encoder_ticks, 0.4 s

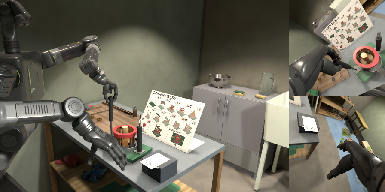R joints 65 89 -76 122 -126 56 -125, 401 -404 990, 0 0 -100, 99 -17 0, 96, tips 15 -12 123, 21 106 124, 4 106 125, -13 107 122, -28 104 102. L joints 109 23 -107 119 70 -97 126, 414 87 1061, 1 3 -100, -85 -52 -2, 14, tips 15 -30 124, 24 -59 125, 6 -60 125, -10 -43 56, -22 -42 51. Torso joints 361. Base. Camera 435 -1117 1434, 13 95 -28, 99 -13 1
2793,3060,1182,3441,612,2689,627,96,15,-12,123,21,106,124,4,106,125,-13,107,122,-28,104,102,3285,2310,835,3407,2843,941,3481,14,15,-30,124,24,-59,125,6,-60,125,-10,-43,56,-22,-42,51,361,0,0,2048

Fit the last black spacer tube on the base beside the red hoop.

2794,3060,1183,3441,614,2691,626,96,15,-12,123,21,106,124,4,106,125,-13,107,122,-28,104,102,3210,2294,777,3402,2752,970,3531,0,17,-51,117,22,-48,121,6,-50,121,-10,-43,56,-21,-41,51,360,0,0,2048
